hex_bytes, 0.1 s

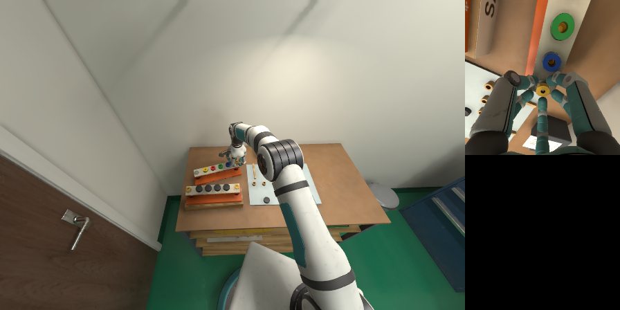R 25 792 622, 0 100 0, 40 0 92, 33, tips 0 -25 147, 23 -7 147, 15 20 147, -14 20 147, -24 -7 147. Base. Camera 1738, 0 76 65, 100 0 0

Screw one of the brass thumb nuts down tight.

8087FE8078087FC588C93800800800800800800800800800800800800800800800800800800
